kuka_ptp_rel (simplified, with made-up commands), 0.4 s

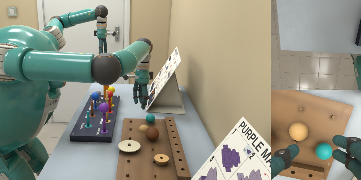R joints 106 39 -68 89 90 -95 -34, 507 -21 106, 0 -1 -100, -29 96 -1, 47, tips 0 -32 145, 12 32 147, -12 31 146. L joints 133 132 -93 126 -72 104 -67, 283 460 216, 0 0 -100, 0 -100 0, 126, tips 0 75 145, 12 -74 147, -12 -74 147. Torso joints 418. Base. Camera 482 -1042 508, 0 95 -32, 100 1 3

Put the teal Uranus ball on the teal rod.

R: PTP_REL {A1 0.20, A2 -7.36, A3 -3.13, A4 -14.16, A5 -1.85, A6 3.76, A7 -8.85}
R: GRIP(46.8)
L: PTP_REL {A1 0.03, A2 0.02, A3 0.07, A4 0.04, A5 0.04, A6 0.05, A7 0.05}
